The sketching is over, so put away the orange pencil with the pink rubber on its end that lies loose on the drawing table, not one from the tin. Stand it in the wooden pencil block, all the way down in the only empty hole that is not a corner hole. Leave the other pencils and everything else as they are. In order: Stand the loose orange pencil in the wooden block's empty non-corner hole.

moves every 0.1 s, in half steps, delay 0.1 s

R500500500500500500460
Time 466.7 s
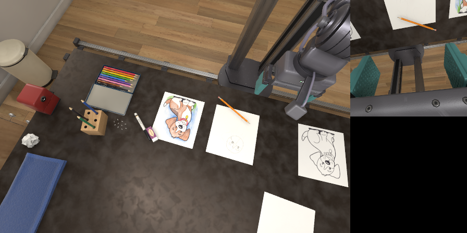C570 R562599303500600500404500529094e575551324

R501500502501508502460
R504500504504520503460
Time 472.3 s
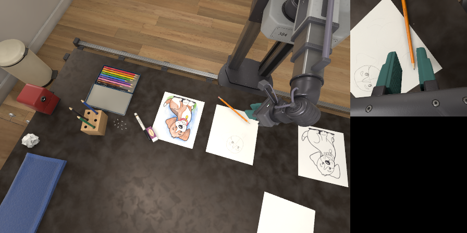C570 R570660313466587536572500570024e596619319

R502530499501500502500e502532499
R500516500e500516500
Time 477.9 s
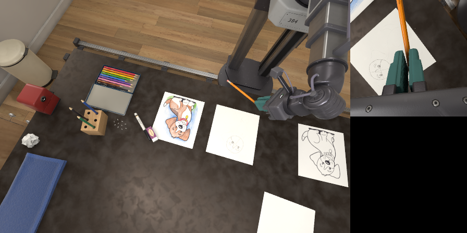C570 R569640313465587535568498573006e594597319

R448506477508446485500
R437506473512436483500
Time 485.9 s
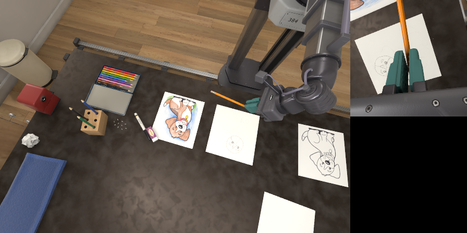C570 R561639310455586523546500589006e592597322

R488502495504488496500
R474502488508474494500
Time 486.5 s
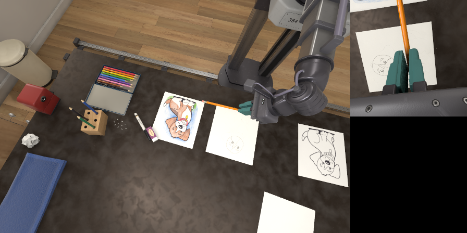C570 R552640306454587517516489598006e584597320

R427500474523426493500
R425500475523424497500
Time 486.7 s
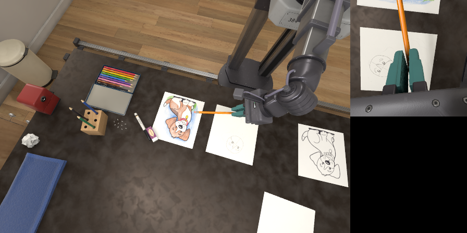C570 R545640304454588512492482598006e578597320

R424498478524424499500
R425498479523426502500
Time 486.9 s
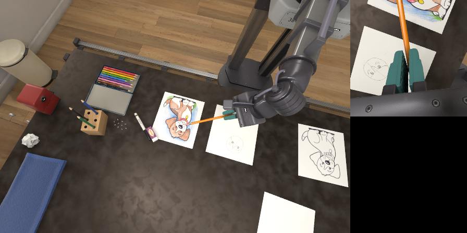C570 R538640301452588507467475591006e572597320

R422496483524426504500
R419494485526426507500
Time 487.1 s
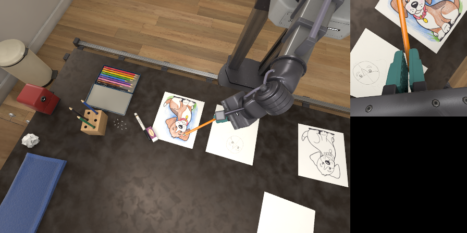C570 R530640300451587502445468577006e566597320

R417492486527426509500
R418492488529426513500
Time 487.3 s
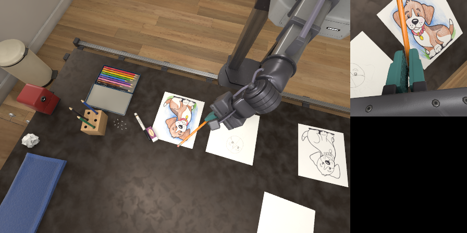C570 R522639298449586497429460558006e559597320

R418490492528428515500
R417490495529430517500
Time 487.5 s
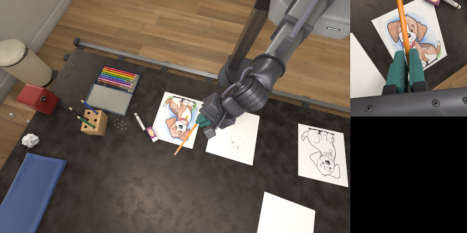C570 R514638297447585492419452534006e553597321

R415488496530430521500
R412486499531430522500
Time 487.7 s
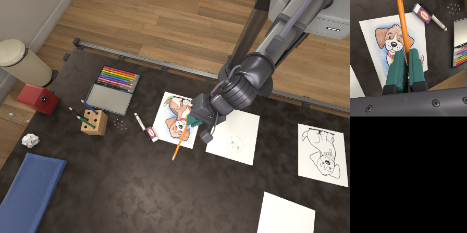C570 R505637297445583487416446509006e546597322

R414484503532432524500
R411484506534434528500
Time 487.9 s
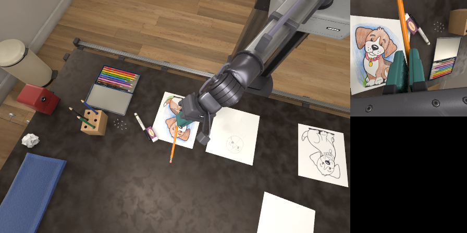C570 R497636297442580483422440483006e540597324

R412482508536436531500
R413482510538438532500
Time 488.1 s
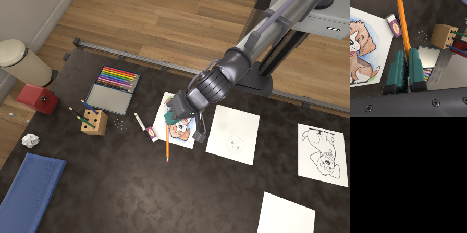C570 R488635297439577479434437459006e533597326

R413480514538440532500
R411478518539442534500
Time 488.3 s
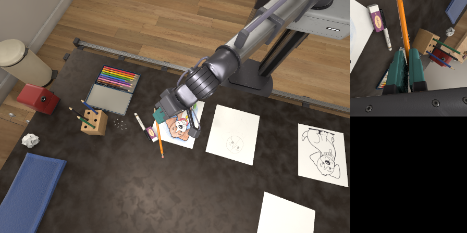C570 R479633299436573476452437439006e527597328

R411476522541444538500
R411476524544446538500
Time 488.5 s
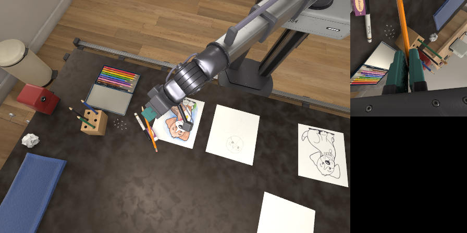C570 R470631301433569472472442423006e520597331

R411476529545448540500
R412476530545452540500
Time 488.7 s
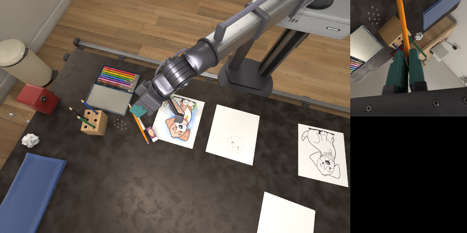C570 R462629303430565470494453412006e514597334

R412476530545456540500
R411476527544460538500
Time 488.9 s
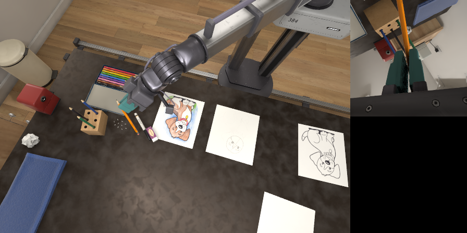C570 R453626306427560468515468406006e507597337

R410480516537468533500
R408484504529476526500
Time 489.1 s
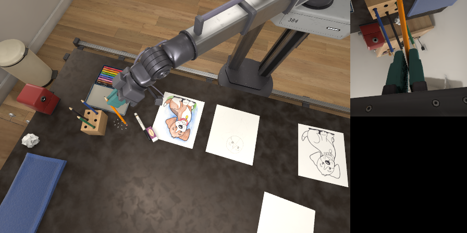C570 R444624309424556466530485406006e500597339

R415490491520486517500
R425494484512492510500
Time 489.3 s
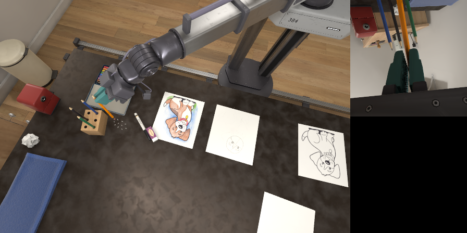C570 R435623309422553466538496408006e492597338

R444496481
R459498485
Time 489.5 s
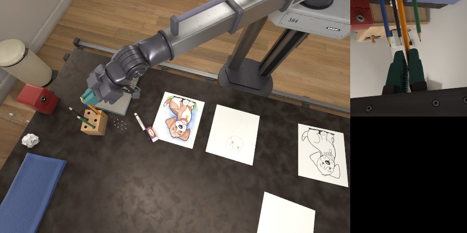C570 R428622307422552466540500408006e486597336

R479500490
R492500497
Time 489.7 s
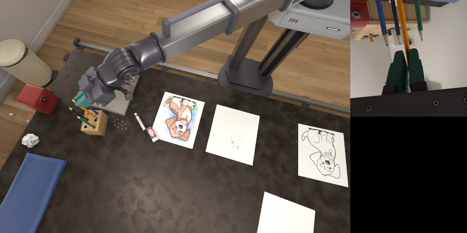C570 R424622306421552466540500408006e483597335

hold
hold
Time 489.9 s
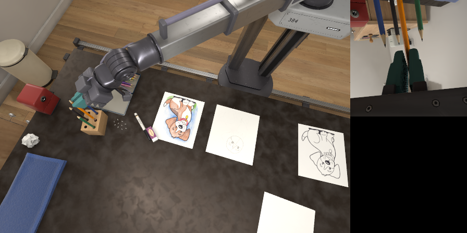C570 R424622306421552466540500408006e483597335

hold
R498500501
R496500500
hold
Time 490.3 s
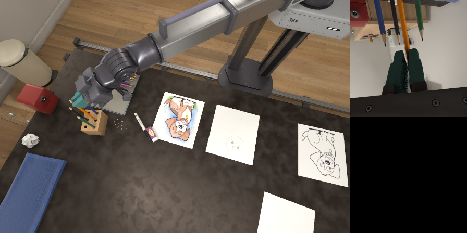C570 R423622306421552466540500408006e483597335

hold
hold
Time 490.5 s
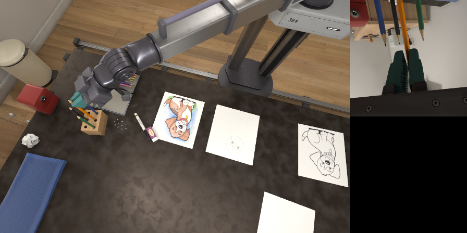C570 R423622306421552466540500408006e483597335

hold
R498500501
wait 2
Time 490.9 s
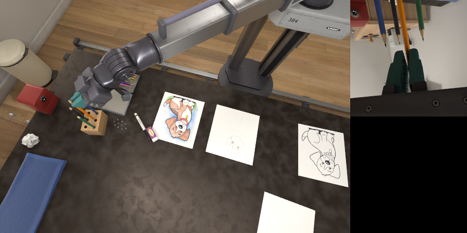C570 R423622306421552466540500408006e483597335

hold
hold
R500508500e501508502
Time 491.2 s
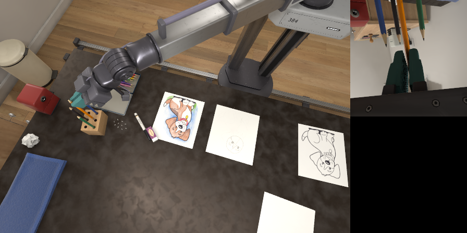C570 R423622306421552466540500408006e483597335

R500518500e501518502
R500522500e501524502
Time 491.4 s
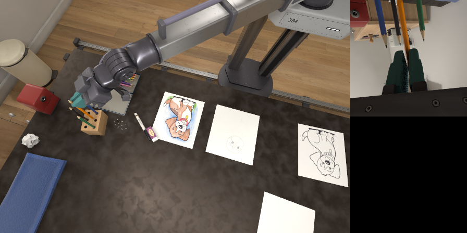C570 R423624306422552466540500408006e482598335

R500514500e501516502
hold
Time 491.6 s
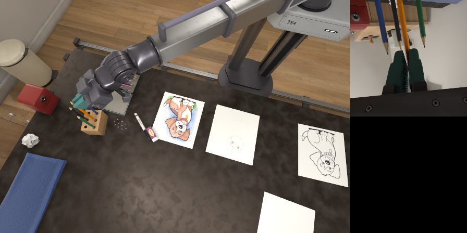C570 R423625306421552466540500408006e483600335

hold
R500500500
R500510500e500510500
R500526500e500526500
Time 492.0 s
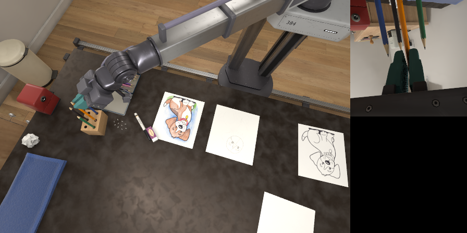C570 R423625306422552466540500408006e483601335

R500542500e500540500
R500550500e500546500
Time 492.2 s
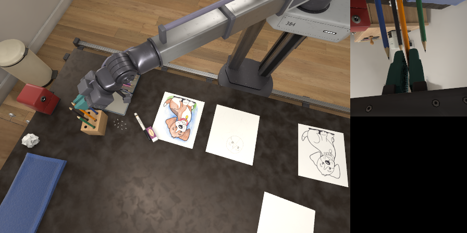C570 R423629306422552466540500408006e483604335

R500550500e500548500
R500540500e500542500
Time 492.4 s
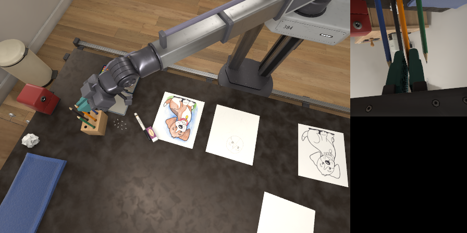C570 R423633306422552466540500408006e483609335

R500522500e501524502
hold
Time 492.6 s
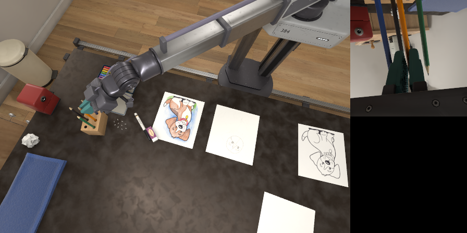C570 R423637306421552466540500408006e483612335

hold
hold
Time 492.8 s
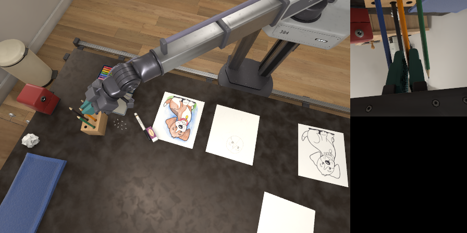C570 R423637306421551466540500408006e483612335

R500500500
hold
R500500500500500500510
R500500500500500500503
hold
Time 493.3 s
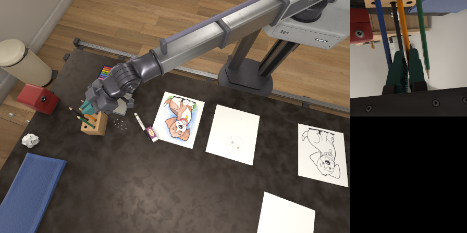C570 R423637306421551466540500408006e483612335

hold
hold
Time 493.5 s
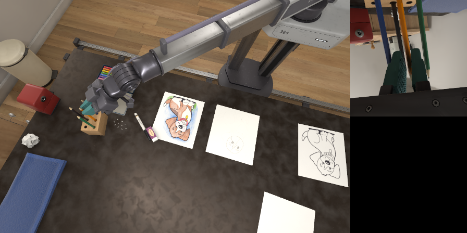C570 R423637306421551466540500408014e483612335

hold
hold
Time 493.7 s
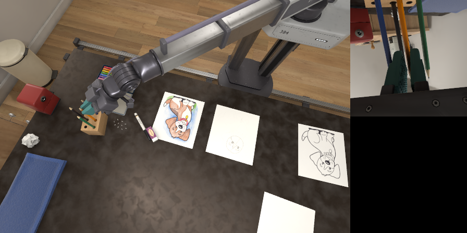C570 R423637306421551466540500408009e483612335

hold
R511500504
R523500511
R544500521
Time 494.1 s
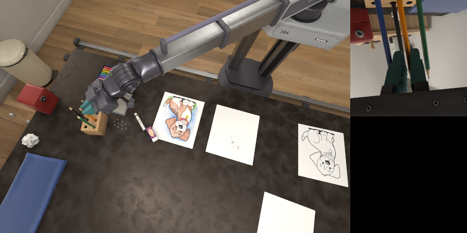C570 R424637306421551466540500408009e485612336

R560500526500500500540
R572500531500500500540
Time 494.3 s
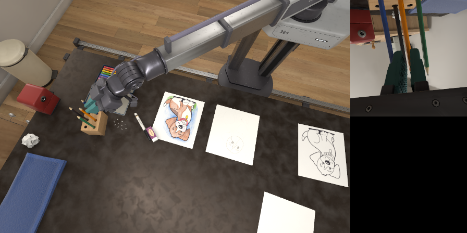C570 R429637309421551466540500408009e490612339

R572500531500500500540
R558500527500500500540
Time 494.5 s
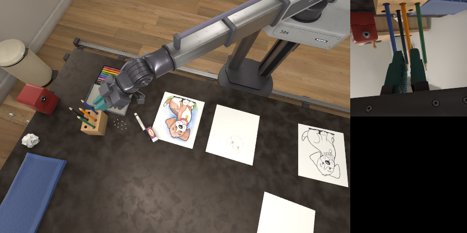C570 R436637312421551466540500408009e498612342

R543502519500500500540
R522502509502500499534
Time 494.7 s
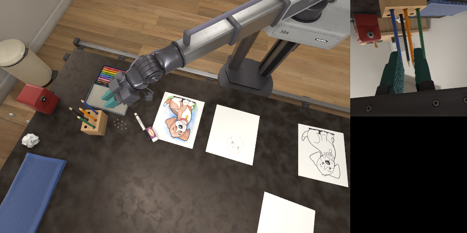C570 R442637314421551466540500408027e502612344

hold
R500500500
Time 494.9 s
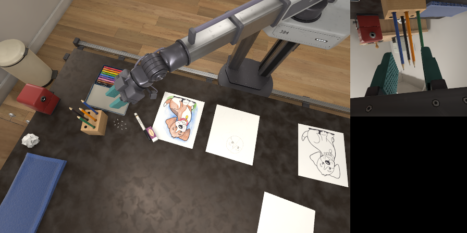C570 R444637315421552466540500408045e503612345

hold
hold
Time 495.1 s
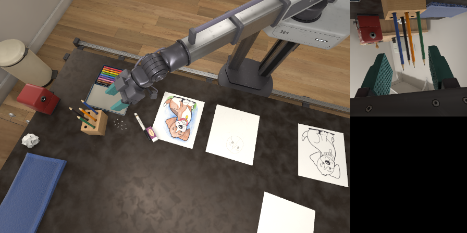C570 R444637315421552466540501408056e503612345

hold
hold
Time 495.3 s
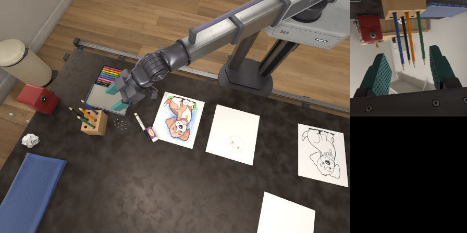C570 R444637315421552466540501408056e503612345

hold
hold
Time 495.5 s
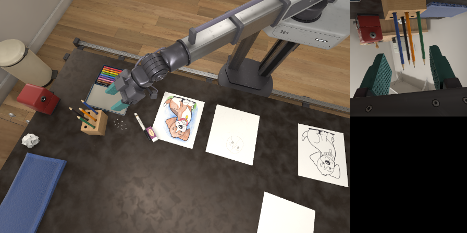C570 R444637315421552466540501408056e503612345

hold
hold
